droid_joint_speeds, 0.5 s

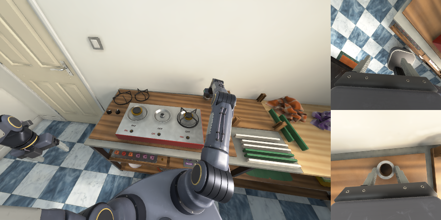R joints 33 64 -14 33 2 48 -14, 635 -625 865, 36 -18 -91, -43 -90 0, 51. L joints 2 11 -24 100 -15 62 -9, 385 408 1024, 0 0 -100, 18 -98 0, 88. Torso joints 534. Base. Head -18 49. Camera 47 -26 1545, 62 -21 -75, -32 -95 0

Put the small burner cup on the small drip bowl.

[-0.33, -0.52, -0.06, 0.97, -0.10, -0.39, 0.06, 0.63, 0.00, 0.00, 0.00, 0.00, 0.00, 0.00, 0.00, 0.20, 0.000, 0.000, 0.000, 0.000, 0.00, 0.00]
